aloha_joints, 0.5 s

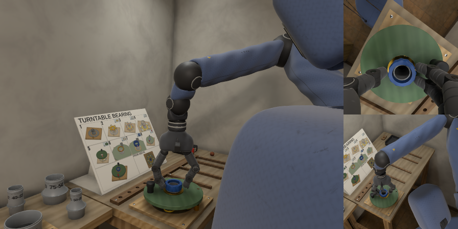R joints 123 13 -100 123 -70 26 132, 524 94 82, 0 0 -100, 35 94 0, 56, tips 0 -40 176, 15 39 178, -15 40 178. Torso joints 491. Base. Camera -158 345 417, 94 -32 -15, -32 -95 4
[2.155, 0.231, -1.742, 2.147, -1.223, 0.456, 2.307, 0.37, 0.000, -0.040, 0.176, 0.015, 0.039, 0.178, -0.015, 0.040, 0.178, 0.491, 0.000, 0.000, 0.000]

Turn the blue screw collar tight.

[2.184, 0.229, -1.765, 2.145, -1.192, 0.472, 1.815, 0.39, 0.000, -0.041, 0.176, 0.015, 0.039, 0.178, -0.015, 0.040, 0.179, 0.492, 0.000, 0.000, 0.000]
